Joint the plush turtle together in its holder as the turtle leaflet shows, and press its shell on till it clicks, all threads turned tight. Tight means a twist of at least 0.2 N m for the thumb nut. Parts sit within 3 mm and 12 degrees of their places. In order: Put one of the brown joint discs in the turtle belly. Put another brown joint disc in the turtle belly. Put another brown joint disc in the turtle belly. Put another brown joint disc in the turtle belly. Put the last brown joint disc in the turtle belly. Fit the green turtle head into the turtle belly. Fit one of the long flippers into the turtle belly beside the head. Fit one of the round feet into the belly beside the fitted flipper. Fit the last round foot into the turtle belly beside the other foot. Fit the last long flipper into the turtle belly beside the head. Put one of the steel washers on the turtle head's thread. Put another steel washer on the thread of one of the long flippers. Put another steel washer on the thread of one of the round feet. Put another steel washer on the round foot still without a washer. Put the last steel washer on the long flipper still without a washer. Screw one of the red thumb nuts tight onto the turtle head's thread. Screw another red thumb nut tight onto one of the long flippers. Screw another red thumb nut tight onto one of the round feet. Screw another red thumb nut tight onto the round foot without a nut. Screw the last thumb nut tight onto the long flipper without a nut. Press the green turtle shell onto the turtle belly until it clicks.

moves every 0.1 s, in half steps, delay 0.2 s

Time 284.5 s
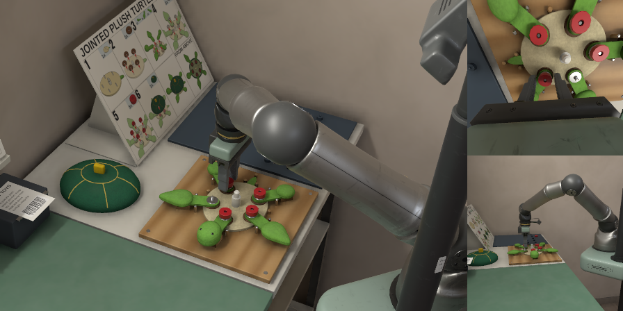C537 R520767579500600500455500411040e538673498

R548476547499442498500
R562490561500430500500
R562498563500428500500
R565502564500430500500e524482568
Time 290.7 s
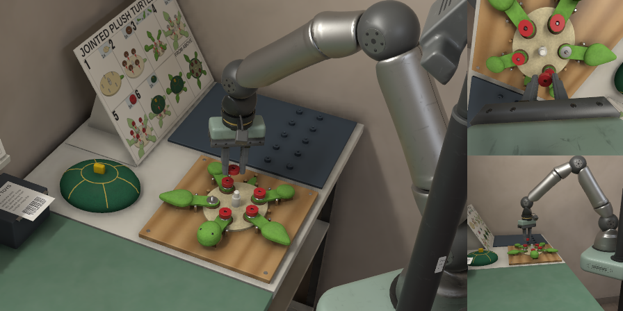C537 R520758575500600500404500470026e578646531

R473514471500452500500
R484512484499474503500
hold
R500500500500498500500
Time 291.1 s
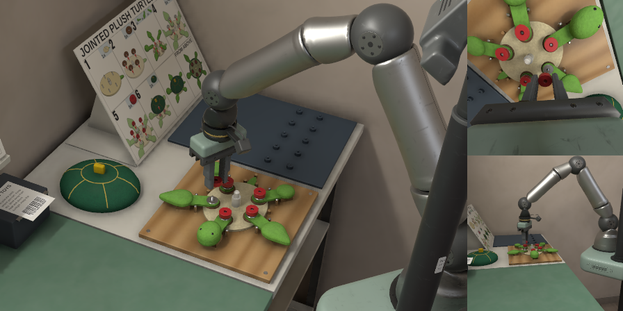C537 R512760567500600500425500434026e575647532

hold
hold
R500516500
R500530500
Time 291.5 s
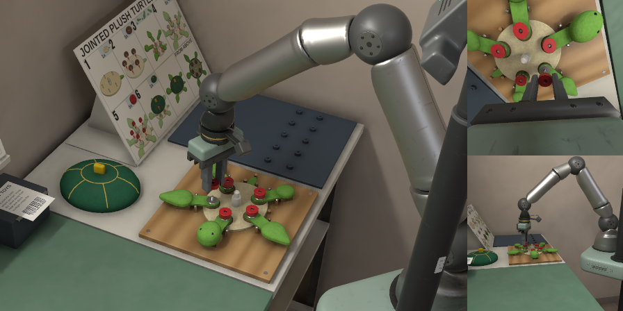C537 R512760567500600500426500432026e575647532

R500530500
R500522500
R500518500
R500514500
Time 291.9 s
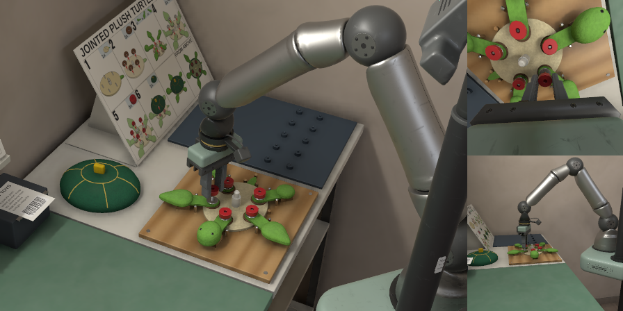C537 R512765567500600500426500432026e573649534

R500508500
hold
hold
R500502500500546500500
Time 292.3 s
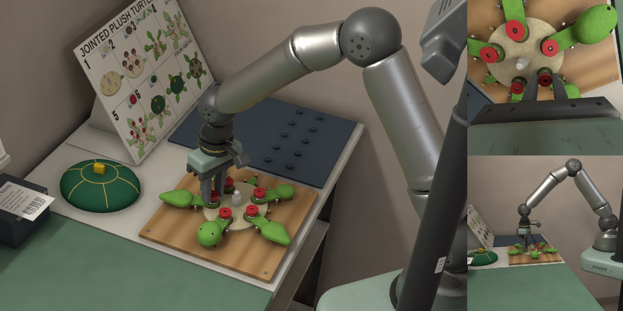C537 R512768567500600500426500432026e572650534

R500502500500594500500e480500473
R500502500500610500500
R500502500500610500500
R500502500500610500500
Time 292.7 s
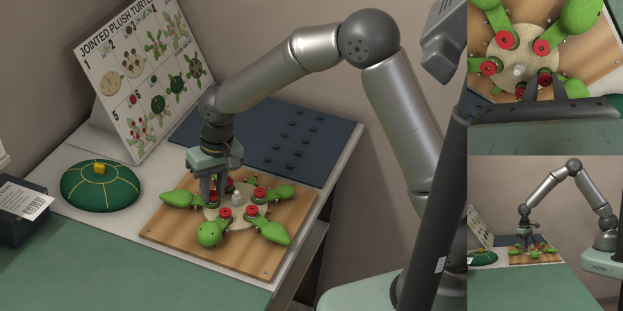C537 R512768567500600500404500471026e569650530

R500502500500610500500
R500502500499610498500e476506468
R500502500500610500500
R500502500500610500500
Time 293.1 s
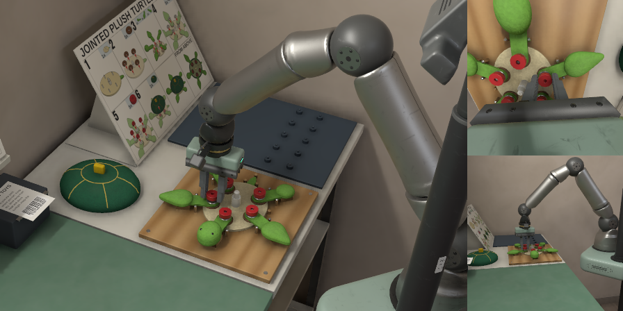C537 R512768567500600500420500560026e566650524

R500502500499610498500
R500502500500610500500
R500502500500610500500e476510468
R500502500500610500500
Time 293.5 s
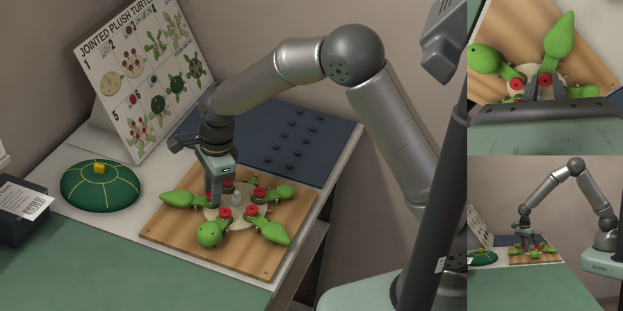C537 R512768567500600500492500600026e562651518

R500502500500610500500
R500502500500610500500
R500502500500610500500e474516467
R500502500500608500500
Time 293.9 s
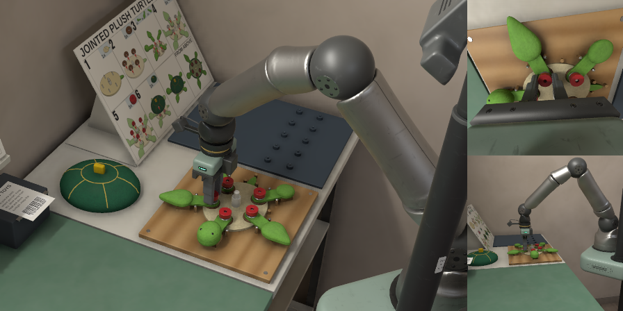C537 R512768567500600500561500580026e557653511

R500502500500608500500
R500502500500610500500e474522469
R500502500500610500500
R500500500500608500500
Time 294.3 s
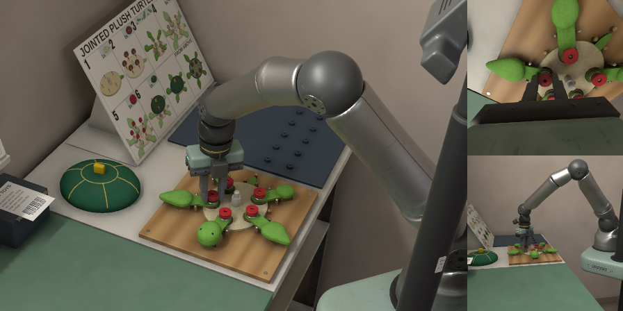C537 R512768567500600500600500508026e551657504

R501500502500608500500e474528467
R501500502500610500500
R500500500500610500500
R500500500500608500500e474532469
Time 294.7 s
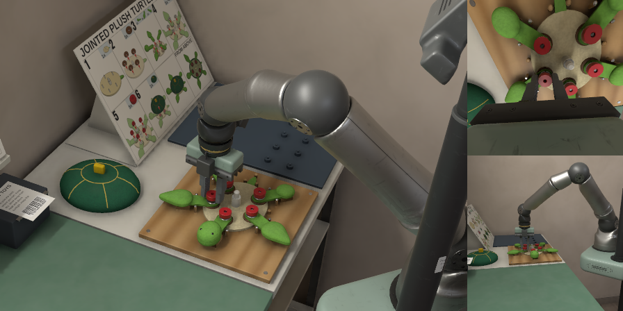C537 R512768567500600500573500431026e546663497

R500500500502600499510
R498500501502562499507
R500502500500522500500
hold
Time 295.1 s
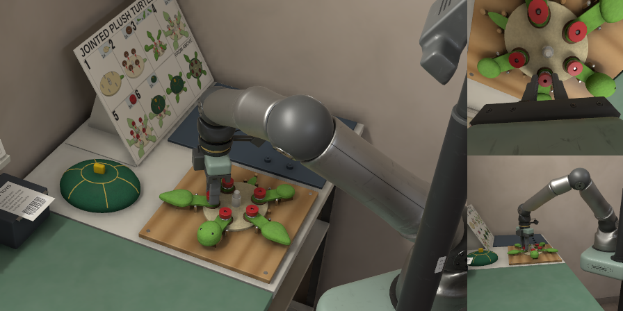C537 R512768567500600500505500400036e542669491

R500500500500492500500
R500500500500452500500
R500500500500412500500
R501500502500394500500e522472526
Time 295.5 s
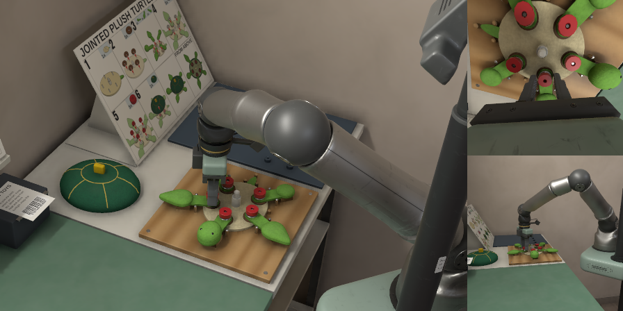C537 R512768567500600500517500401033e543667493

R500500500500390500500
R500500500500390500500
R502498499500392500500
R500498500500392500500e521478529
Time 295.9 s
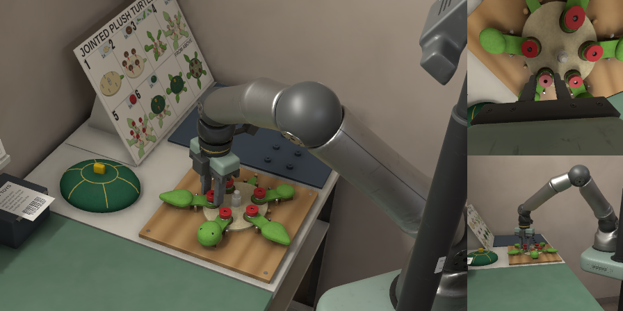C537 R512768567500600500577500437033e548661499

R500500500499392498500
R500500500499390498500
R500500500498390501500
R500500500498392501500e523486530
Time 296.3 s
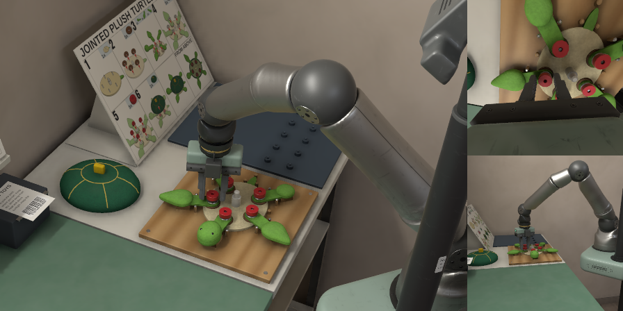C537 R512768567500600500599499515033e553656506

R500500500500392500500
R499500498500392500500
R500500500500392500500
R500500500500390500500e517490526
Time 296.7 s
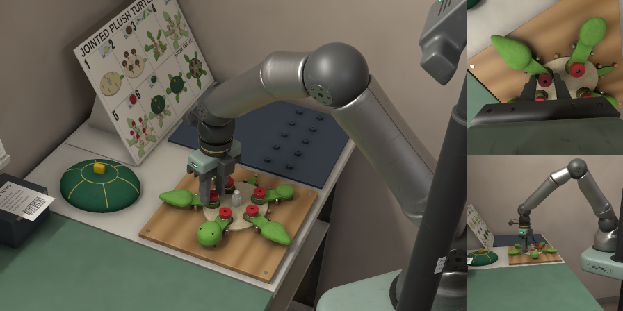C537 R512768567500600500546500589033e558653513

R500498500500390500500
R500500500500392500500
R500500500500392500500
R500500500500392500500
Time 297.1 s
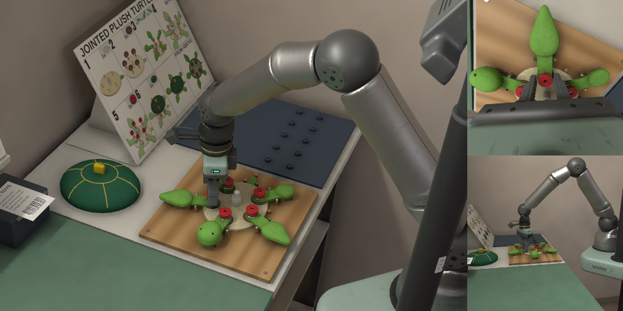C537 R512768567500600500475500597033e563651520

R500500500500392500500e515496524
R500500500500392500500
R499500498500390500500
R500500500500390500500
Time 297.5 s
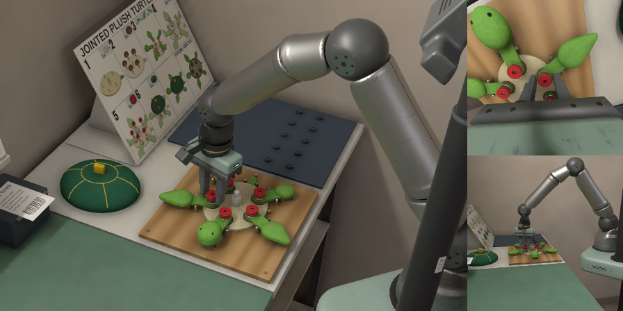C537 R512768567500600500411500546033e567650526

R500500500498392501500e515500524
R500500500498392501500
R500500500500400500500
R500500500500438500500
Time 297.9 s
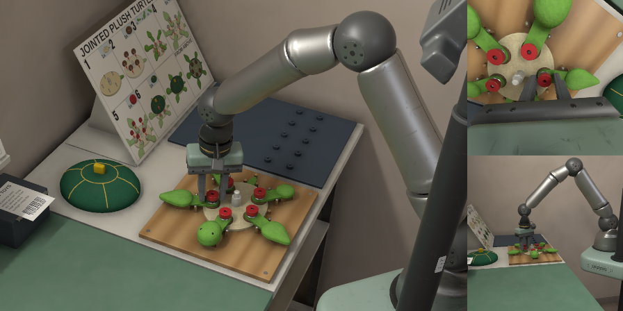C537 R512768567500600500406500465033e570650532

R500500500500478500500
hold
R502500499500502500467
hold
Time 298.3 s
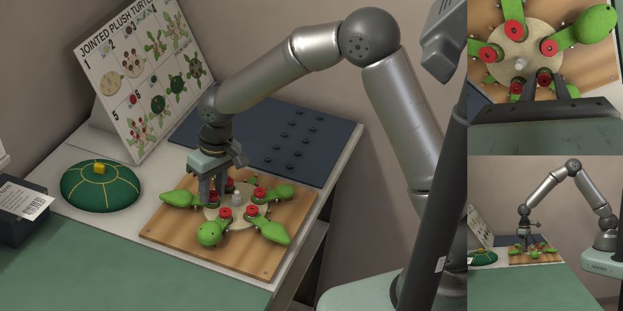C537 R512768567500600500427500432033e572650534

R500500500
hold
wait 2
R500500500500546500500
R500500500500592500500
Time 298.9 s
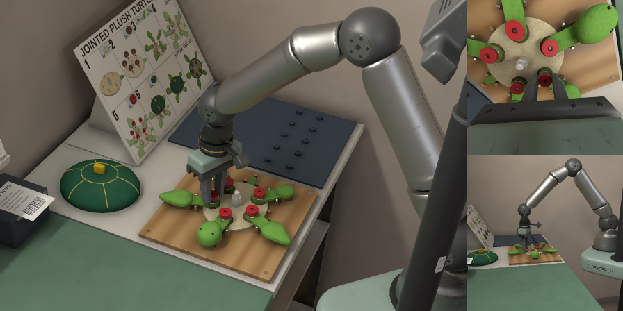C537 R512768567500600500426500433026e572650534

R500500500500608500500e481500469
R500500500500610500500
R499500498500610500500
R500500500500608500500
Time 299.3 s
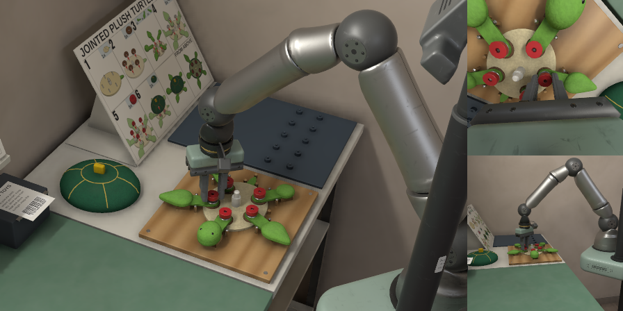C537 R512768567500600500400500503026e568650528

R500500500500608500500
R500500500500608500500e479504469
R500500500500608500500
R500500500500608500500
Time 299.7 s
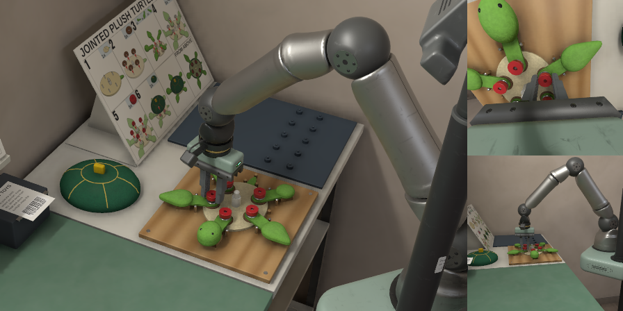C537 R512768567500600500435500576026e564650522

R500500500500610500500
R500500500500610500500e478510467
R500500500500608500500
R500500500500608500500
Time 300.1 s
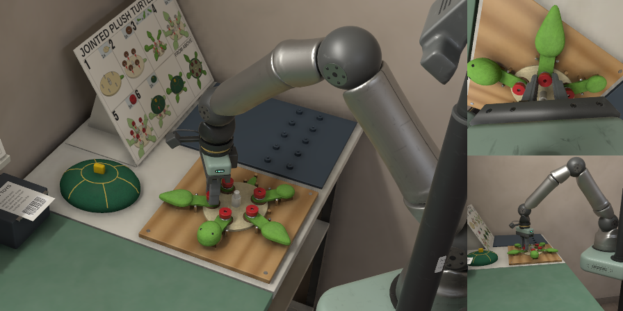C537 R512768567500600500503500600026e560652516

R500500500500610500500
R500500500500608500500e475516466
R500500500500608500500
R500500500500610500500
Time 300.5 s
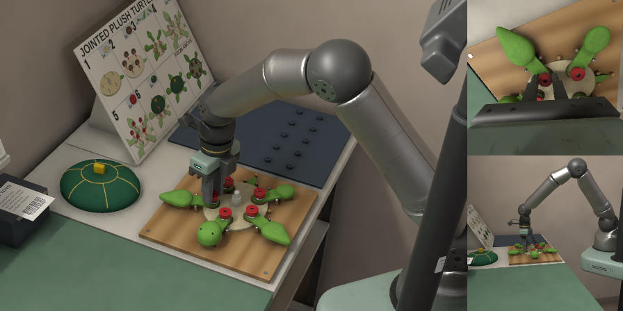C537 R512768567500600500582500557026e555655509

R500500500500610500500
R500500500500608500500e474524467
R500500500500608500500
R500500500500610500500
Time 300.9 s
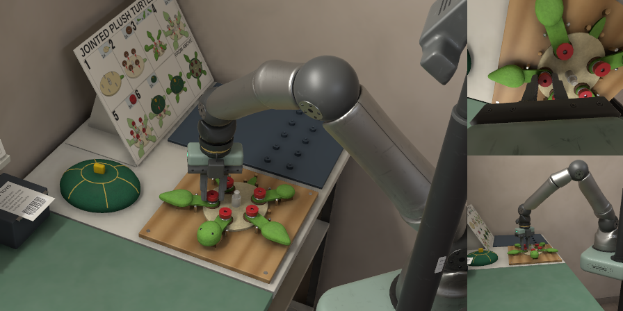C537 R512768567500600500599500487026e550659502

R500500500500610500500
R500500500500608500500e474532467
R500500500500608500500
R500500500500602500510
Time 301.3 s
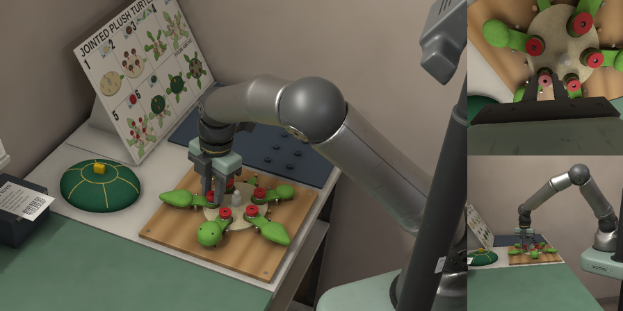C537 R512768567500600500548500412026e545665495

R500500500500562500507
R500500500500522500500
hold
R500500500500492500500
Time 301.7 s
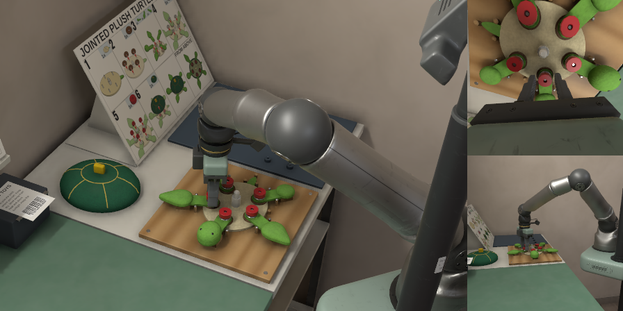C537 R512768567500600500501500400033e542669492

R500500500500452500500
R501500502499410498500e516478520
R501500502500394500500
R499500498500392500500
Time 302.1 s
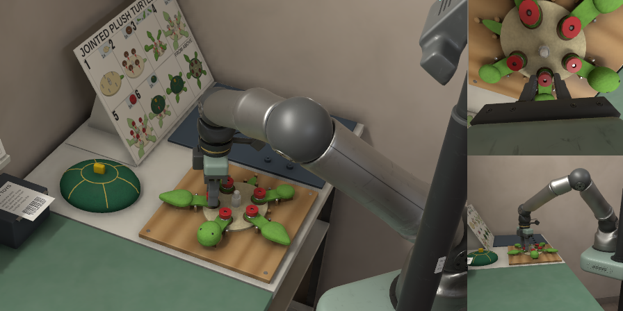C537 R512768567500600500526500403033e544666494

R500498500500390500500e523472528
R500500500500390500500
R500500500500392500500
R500500500500392500500
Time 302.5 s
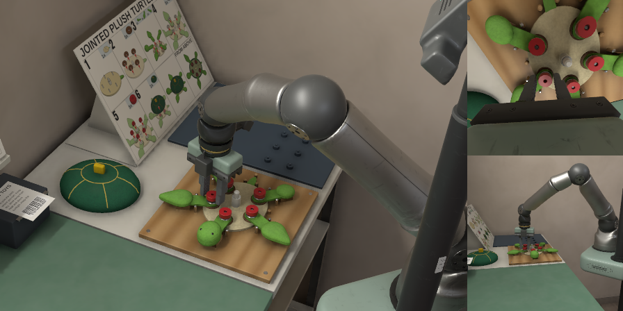C537 R512768567500600500589500454033e549660501

R500500500500390500500e523482530
R500500500500390500500
R500500500499392498500
R500498500500392500500
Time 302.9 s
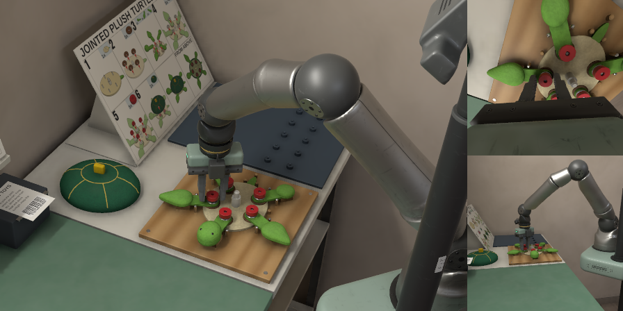C537 R512768567500600500593500536033e554655508

R499500498500392500500e520488527
R502500499500392500500
R500500500500390500500
R501498502500392500500
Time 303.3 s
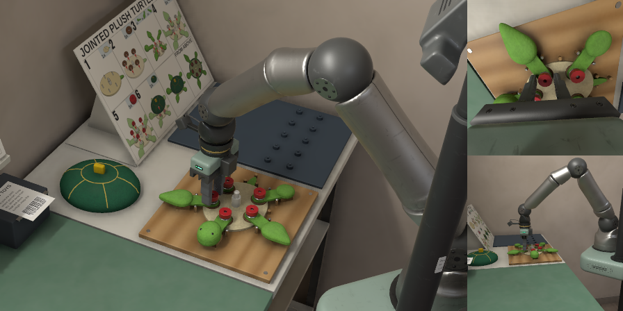C537 R512768566500600500527500596033e559652515

R499500498499392498500e515494524
R500500500500392500500
R500500500500390500500
R500500500500392500500
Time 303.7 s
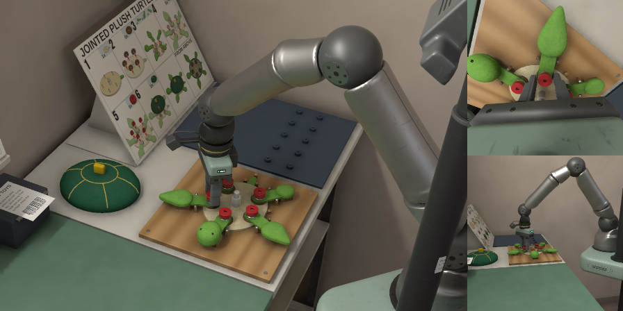C537 R512768566500600500455500589033e564650521

R499500498500392500500e515498524
R500500500500392500500
R500500500500390500500
R501500502500390500500
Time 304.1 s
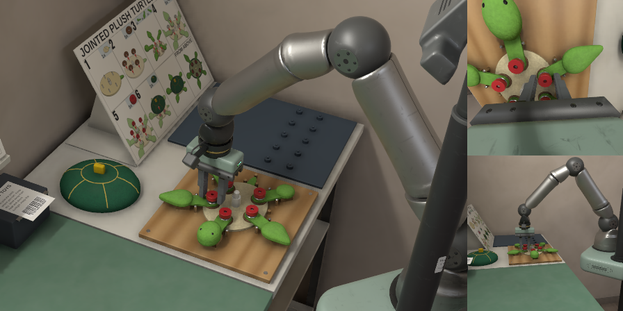C537 R512768566500600500404500527033e568650527

R500500500500392500500e515500524
R500500500500400500500
R500500500500438500500
R500500500498478501500
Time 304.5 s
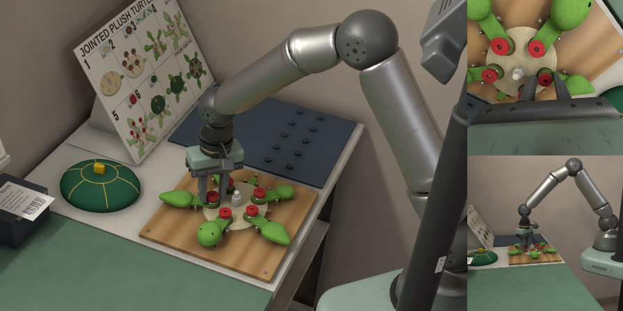C537 R512768567500600500420500440033e571650533

hold
R500500500500502500467
hold
hold
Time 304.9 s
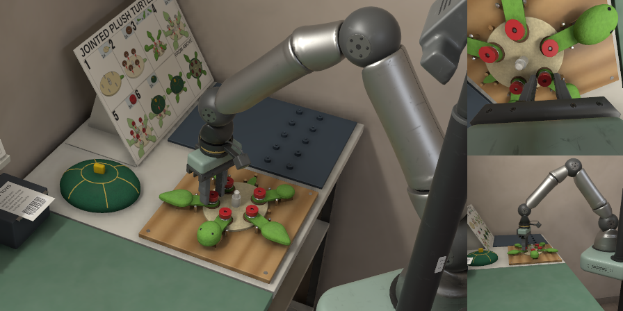C537 R512768567500600500427500432033e572650534

hold
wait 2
R500500500500546500500
R500500500500592500500
R500500500500608500500e481500469
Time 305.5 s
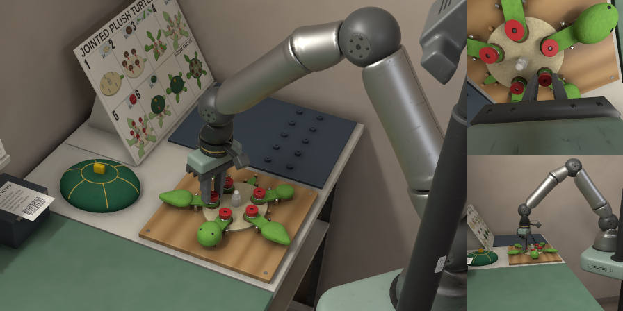C537 R512768567500600500417500444025e571650533

R500500500500610500500
R500500500500610500500
R500500500500608500500
R500500500500608500500e479504469
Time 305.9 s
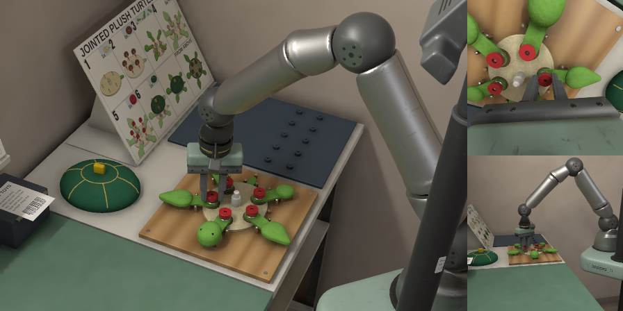C537 R512768567500600500401500513025e567650527

R500500500500608500500
R500500500500608500500
R500500500500610500500
R500500500500610500500e479508469
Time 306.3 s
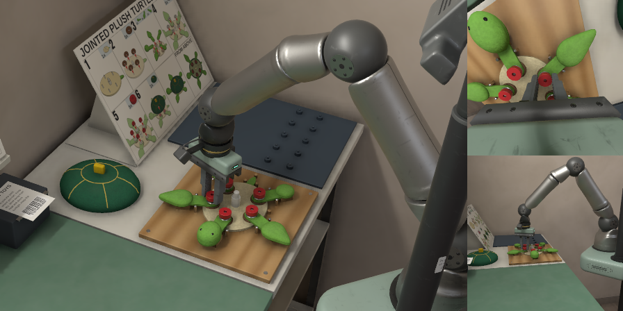C537 R512768567500600500443500582025e563651521

R500500500500608500500
R500500500500608500500
R500500500500610500500
R500500500500610500500e475514466
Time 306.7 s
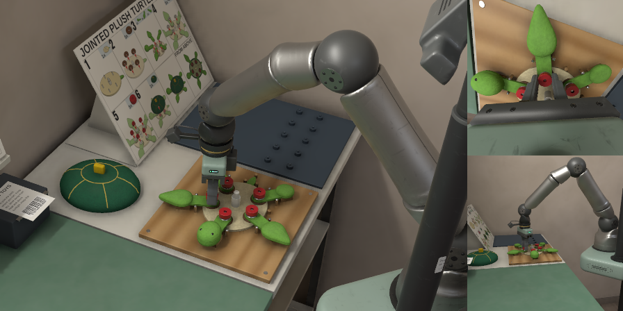C537 R512768567500600500523500597025e559652514

R500500500500608500500
R500500500500608500500
R501500502500608500500
R500500500500610500500e473522465
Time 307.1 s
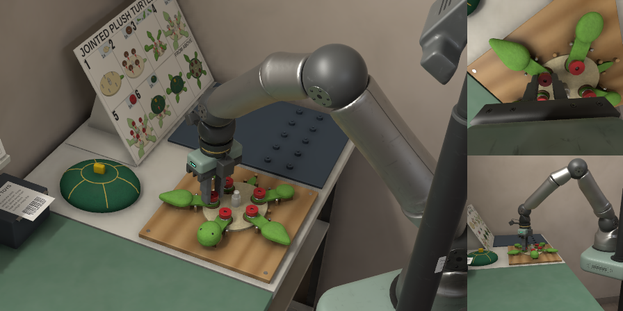C537 R512768567500600500588500548025e554655507

R500500500500610500500
R500500500500608500500
R501500502500608500500e476526468
R500500500500610500500
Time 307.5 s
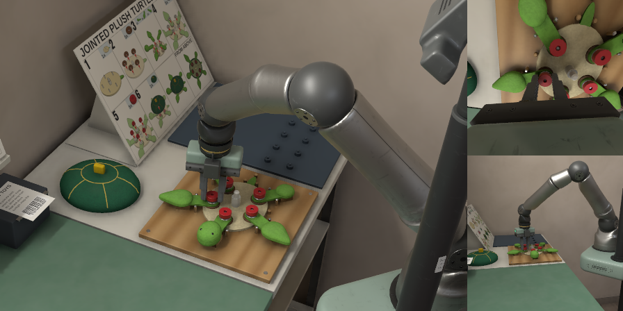C537 R512768567500600500591500458025e549660500

R500500500502608499500
R500500500502608499500e475532466
R500500500500602500510
R500500500500562500508
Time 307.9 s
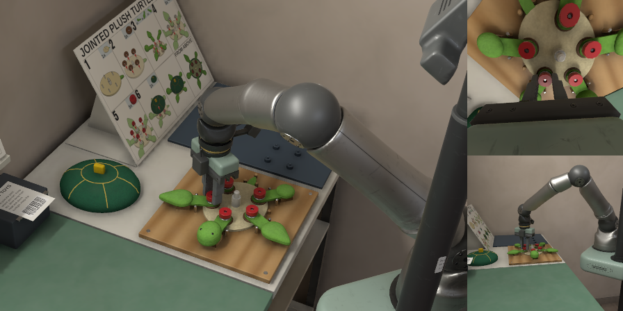C537 R512768567500600500529500404025e543667493

R500500500500522500500
hold
R500500500500492500500
R502500499500452500500
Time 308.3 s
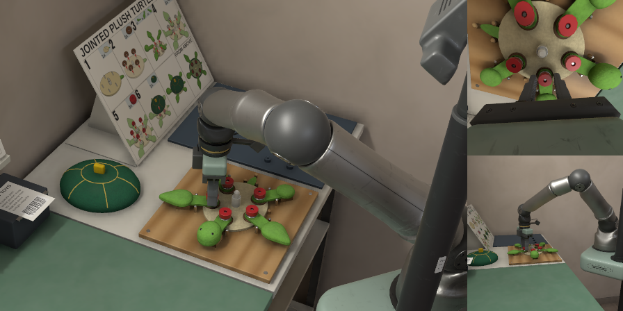C537 R512768567500600500501500400033e541669492

R503500501500410500500e517476519
R501500502500394500500
R497500499500392500500
R500498500500390500500
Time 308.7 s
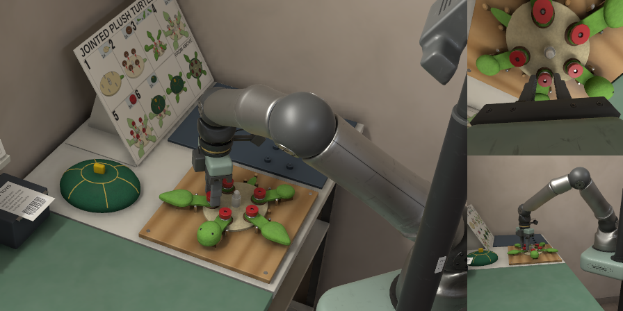C537 R512768567500600500545500411033e545665496

R500500500500390500500e523476528
R500500500500392500500
R499500498500392500500
R500498500500392500500
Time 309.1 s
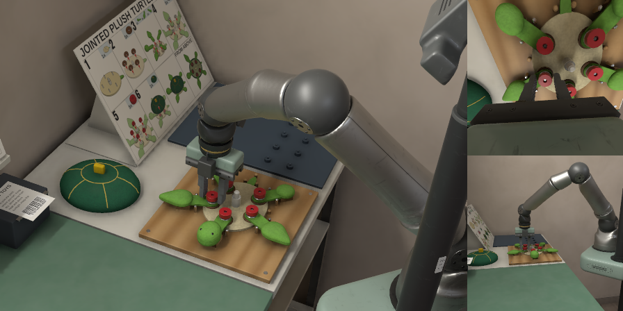C537 R512768567500600500599500484033e550659502

R500500500500392500500e521484531
R500500500500390500500
R500500500499390498500
R500500500499392498500
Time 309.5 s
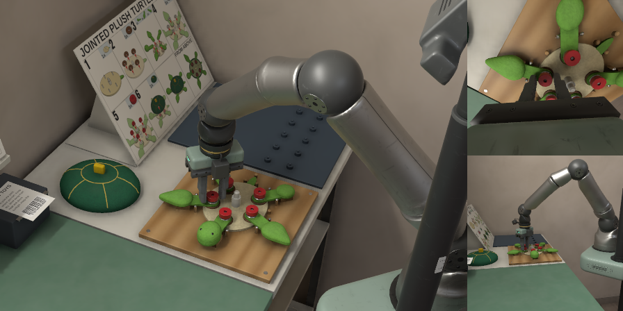C537 R512768567500600500584500554033e556654510

R500500500498392501500e518490528
R500500500498392501500
R500500500500392500500
R500500500500390500500
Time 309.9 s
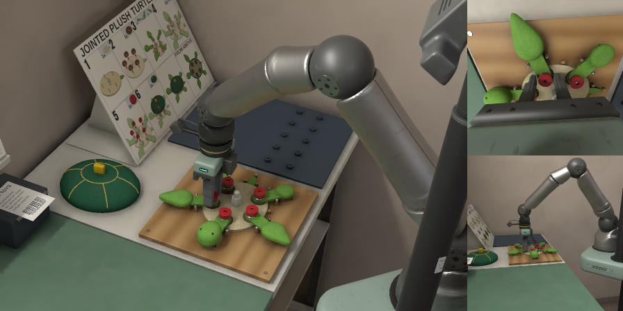C537 R512768567500600499506501600033e560652516

R500500500500390500500
R500500500500392500500e517494524
R500500500500392500500
R500500500500392500500
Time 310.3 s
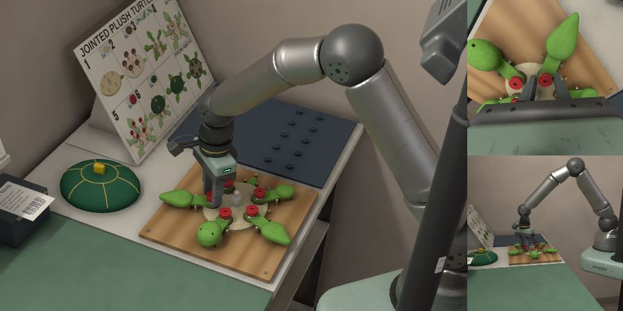C537 R512768567500600500430500571033e564650523

R500500500498392501500
R500500500498392501500e517498524
R500500500500392500500
R499500498500390500500
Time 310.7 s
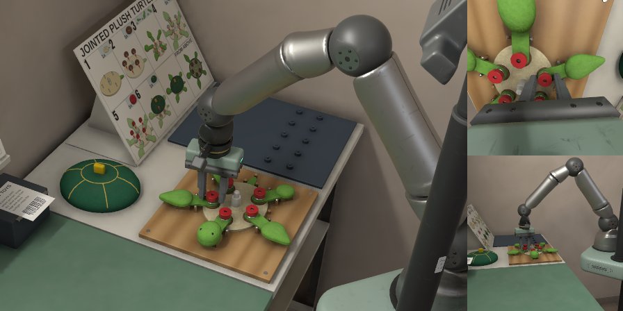C537 R512768567500600500400500506033e568650529

R500500500500398500500
R501500502500438500500
hold
R500500500498498501500
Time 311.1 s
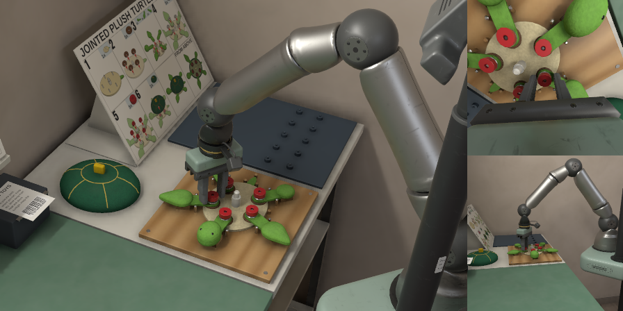C537 R512768567500600500424501435033e572650534

R500500500498500501467
hold
hold
hold
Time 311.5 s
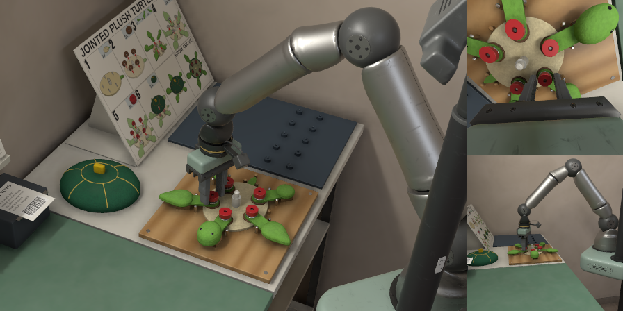C537 R512768567500600499426500432025e572650534

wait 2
R499500498500546500500
R499500498502594499500e483498470
R500500500502608499500
R500500500500608500500
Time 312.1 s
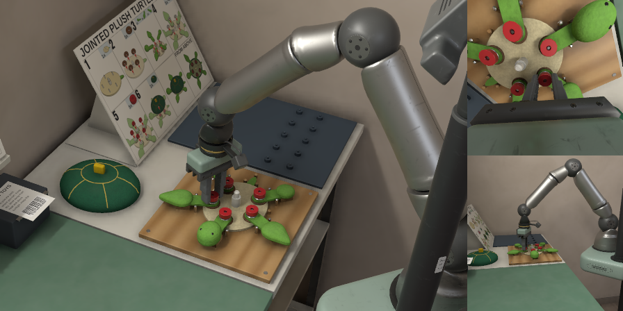C537 R512768567500600499412500452024e570650532

R500500500500610500500e481500469
R500500500502610499500
R500500500502608499500
R500500500500608500500
